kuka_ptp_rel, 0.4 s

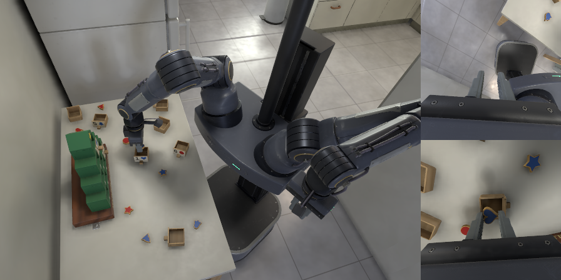R joints -34 64 -67 121 69 39 144, 371 -280 71, 0 0 -100, 59 81 0, 28. L joints -46 -31 -42 130 -41 81 18, 236 324 294, 0 0 -100, 0 -100 0, 25. Torso joints 587. Base. Camera 661 361 1012, -45 -41 -80, -73 67 7

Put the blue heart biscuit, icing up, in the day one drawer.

R: PTP_REL {A1 0.41, A2 1.01, A3 1.14, A4 -0.47, A5 1.09, A6 -0.61, A7 1.17}
R: GRIP(25.5)
